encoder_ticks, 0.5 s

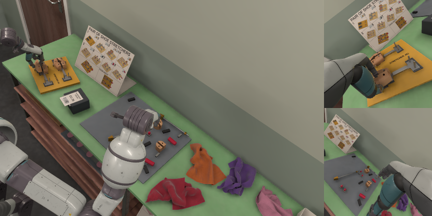R joints 31 68 55 109 78 -110 1, 465 -672 359, 0 0 -100, 100 0 0, 119, tips 21 -14 152, 30 130 154, 6 130 155. L joints 138 60 -120 107 -101 42 -155, 755 281 74, -4 3 -100, -89 45 5, 8, tips 22 -38 153, 24 -77 155, 9 -56 79. Torso joints 383. Base. Camera -179 -956 1303, 64 23 -74, 46 -88 13
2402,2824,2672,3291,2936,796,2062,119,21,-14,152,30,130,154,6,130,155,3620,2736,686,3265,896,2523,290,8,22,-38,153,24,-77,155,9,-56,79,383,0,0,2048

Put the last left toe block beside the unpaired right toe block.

2402,2823,2672,3292,2935,796,2062,119,21,-14,152,30,130,154,6,130,155,3616,2732,675,3264,885,2510,299,0,24,-59,147,27,-57,148,9,-56,79,384,0,0,2048
